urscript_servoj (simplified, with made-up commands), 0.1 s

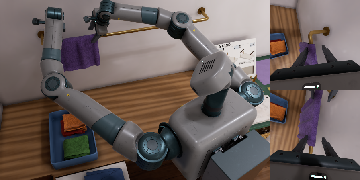R joints 110 -3 -93 54 -98 72 -19, 834 111 1312, 58 13 -80, 80 -24 54, 64. L joints 100 29 -72 58 71 -83 -78, 890 294 1312, 55 -2 -83, 80 -24 54, 64. Torso joints 807. Base. Camera -268 512 2099, 58 -36 -73, -52 -85 0
right: servoj([1.9161, -0.0447, -1.6226, 0.9468, -1.7137, 1.2643, -0.3250])
right: rq_move(127)
left: servoj([1.7457, 0.5062, -1.2641, 1.0059, 1.2331, -1.4452, -1.3543])
left: rq_move(127)
set_torso([0.807])
set_base([0.000, 0.000, 0.0000])

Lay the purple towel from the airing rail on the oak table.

left: servoj([1.7452, 0.5082, -1.2639, 1.0122, 1.2329, -1.4464, -1.3502])
set_base([0.000, 0.000, 0.0003])
